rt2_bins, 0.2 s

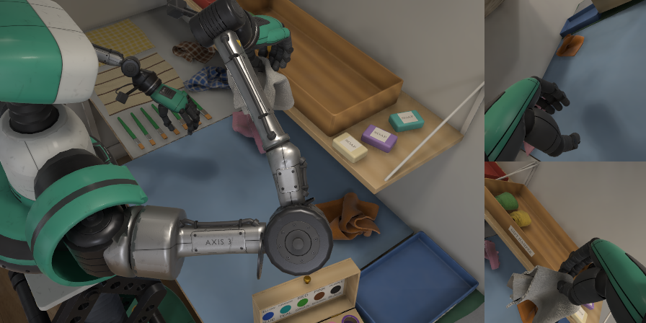R 415 -81 561, 22 6 -97, 91 36 23, 2, tips 13 40 123, 21 56 125, 4 58 125, -13 52 122, -28 54 109. L 379 239 151, 10 -14 -99, -59 79 -17, 46, tips 15 -16 124, 21 -77 125, 3 -78 125, -12 -78 122, -28 -80 110. Base. Camera -26 -653 1092, 38 55 -75, 83 -56 1

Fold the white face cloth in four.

0 121 134 95 124 140 150 255 128 128 128 128 128 128 128 128 128 128 128 128 128 128 128 128 128 128 128 128 128 133 128 128 128 128 128 128 128 128 128 128 128 128 128 128 128 128 128 128
